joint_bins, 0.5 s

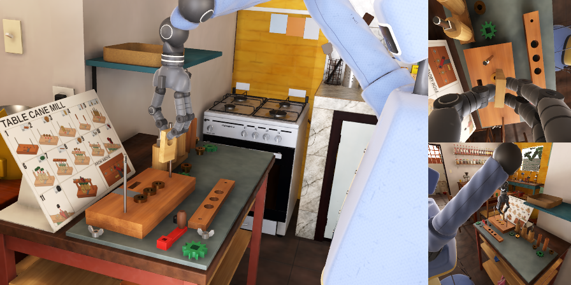R joints 136 13 -113 105 -65 40 5, 652 82 216, 0 3 -100, -100 3 0, 10, tips 0 -16 176, 15 16 178, -15 16 178. Torso joints 511. Base. Camera -29 1018 573, 47 -82 -32, -85 -52 6

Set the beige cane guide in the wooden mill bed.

113 102 114 97 141 119 84 0 128 128 128 128 128 128 128 128 128 128 128 128 128
